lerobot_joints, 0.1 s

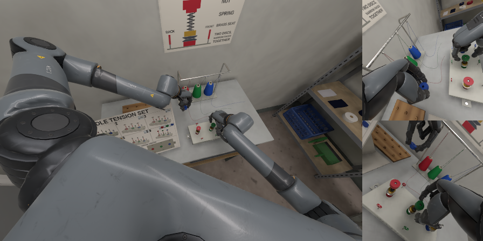R joints 16 38 -55 112 21 -55 23, 471 -40 106, -1 -2 -100, 75 66 -2, 21, tips 16 20 123, 26 73 125, 6 44 74, -13 40 66. L joints 58 74 -94 125 32 -41 78, 479 146 173, -17 -9 -98, -95 26 14, 17, tips 17 -27 123, 25 -61 125, 6 -62 125, -14 -43 56. Torso joints 856. Base. Head 22 62. Camera 109 25 742, 44 17 -88, 37 -93 0
{"right_j1.pos": 16.5, "right_j2.pos": 38.0, "right_j3.pos": -54.7, "right_j4.pos": 111.7, "right_j5.pos": 20.6, "right_j6.pos": -54.5, "right_j7.pos": 23.4, "right_grip.pos": 22, "right_thumb_x.pos": 16.3, "right_thumb_y.pos": 20.2, "right_thumb_z.pos": 123.1, "right_index_x.pos": 25.9, "right_index_y.pos": 72.7, "right_index_z.pos": 124.9, "right_middle_x.pos": 5.6, "right_middle_y.pos": 43.8, "right_middle_z.pos": 73.8, "right_ring_x.pos": -13.1, "right_ring_y.pos": 40.0, "right_ring_z.pos": 65.9, "left_j1.pos": 58.4, "left_j2.pos": 74.4, "left_j3.pos": -94.1, "left_j4.pos": 125.3, "left_j5.pos": 32.3, "left_j6.pos": -41.1, "left_j7.pos": 78.5, "left_grip.pos": 18, "left_thumb_x.pos": 16.6, "left_thumb_y.pos": -27.3, "left_thumb_z.pos": 123.3, "left_index_x.pos": 24.8, "left_index_y.pos": -61.0, "left_index_z.pos": 124.6, "left_middle_x.pos": 5.6, "left_middle_y.pos": -61.6, "left_middle_z.pos": 124.5, "left_ring_x.pos": -13.6, "left_ring_y.pos": -42.9, "left_ring_z.pos": 56.0, "t1.pos": 856.1, "forward.pos": 0.0, "left.pos": 0.0, "turn_left.pos": 0.0, "pan.pos": 21.8, "tilt.pos": 62.0}

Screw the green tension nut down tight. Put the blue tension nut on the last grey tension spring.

{"right_j1.pos": 25.3, "right_j2.pos": 43.9, "right_j3.pos": -58.7, "right_j4.pos": 110.5, "right_j5.pos": 42.3, "right_j6.pos": -48.2, "right_j7.pos": 2.5, "right_grip.pos": 22, "right_thumb_x.pos": 16.0, "right_thumb_y.pos": 19.9, "right_thumb_z.pos": 123.1, "right_index_x.pos": 26.5, "right_index_y.pos": 72.6, "right_index_z.pos": 124.3, "right_middle_x.pos": 5.6, "right_middle_y.pos": 43.3, "right_middle_z.pos": 74.3, "right_ring_x.pos": -13.3, "right_ring_y.pos": 40.0, "right_ring_z.pos": 65.7, "left_j1.pos": 58.3, "left_j2.pos": 74.5, "left_j3.pos": -94.1, "left_j4.pos": 125.3, "left_j5.pos": 32.3, "left_j6.pos": -41.0, "left_j7.pos": 78.4, "left_grip.pos": 2, "left_thumb_x.pos": 18.6, "left_thumb_y.pos": -37.3, "left_thumb_z.pos": 121.3, "left_index_x.pos": 24.8, "left_index_y.pos": -56.2, "left_index_z.pos": 123.9, "left_middle_x.pos": 5.6, "left_middle_y.pos": -56.8, "left_middle_z.pos": 122.9, "left_ring_x.pos": -13.5, "left_ring_y.pos": -43.0, "left_ring_z.pos": 55.9, "t1.pos": 856.1, "forward.pos": 0.0, "left.pos": 0.0, "turn_left.pos": 0.0, "pan.pos": 21.7, "tilt.pos": 62.0}
